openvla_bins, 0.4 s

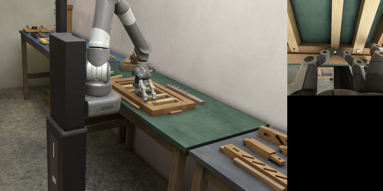R -22 -11 1860, -7 95 31, 56 30 -78, 6, tips 0 -16 175, 30 107 170, 0 13 177, -30 106 170. Base. Camera 1584, 9 -94 -34

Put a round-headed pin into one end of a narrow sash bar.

127 129 128 128 128 128 0 128 128 128 128 121 132 128 128 128 128 123 130 128 128 128
